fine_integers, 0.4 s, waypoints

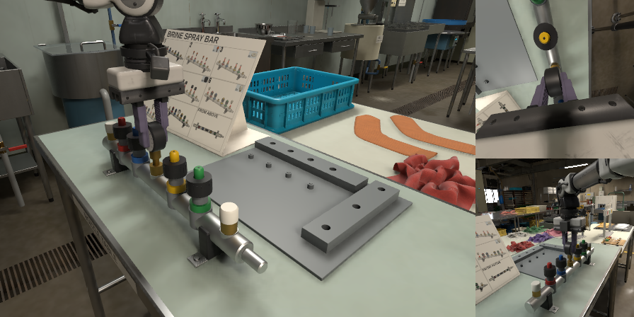R 569 102 135, -1 0 -100, -99 17 1, 24. Base. Camera 262 -335 351, 70 56 -45, 63 -78 1
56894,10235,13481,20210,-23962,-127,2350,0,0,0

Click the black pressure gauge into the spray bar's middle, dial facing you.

56860,10213,11887,20209,-23971,-104,1051,4,-2,0
